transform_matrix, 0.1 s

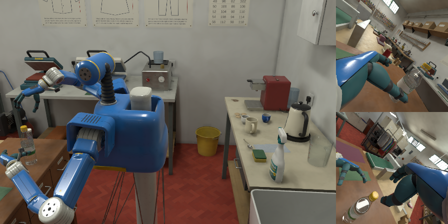R 491 -20 310, 29 21 -94, 73 58 35, 58, tips 15 10 124, 21 83 125, 4 84 125. L 502 118 136, 6 -98 -18, -100 -6 0, 96, tips 15 12 123, 21 -106 124, 4 -106 125. Base. Camera -349 1307 896, 8 -91 -40, -100 -9 0
right matrix: -0.616 0.735 0.285 0.491 0.788 0.580 0.207 -0.020 -0.013 0.352 -0.936 0.310; gripper: 0.058; thumb: 0.015 0.010 0.124; index: 0.021 0.083 0.125; middle: 0.004 0.084 0.125
left matrix: 0.012 -0.998 0.058 0.502 -0.175 -0.059 -0.983 0.118 0.984 0.002 -0.175 0.136; gripper: 0.096; thumb: 0.015 0.012 0.123; index: 0.021 -0.106 0.124; middle: 0.004 -0.106 0.125
base: 0.000 0.000 0.000

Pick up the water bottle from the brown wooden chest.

right matrix: -0.602 0.749 0.276 0.486 0.796 0.588 0.142 -0.006 -0.056 0.305 -0.951 0.304
left matrix: 0.012 -0.998 0.057 0.501 -0.177 -0.059 -0.983 0.117 0.984 0.002 -0.177 0.137
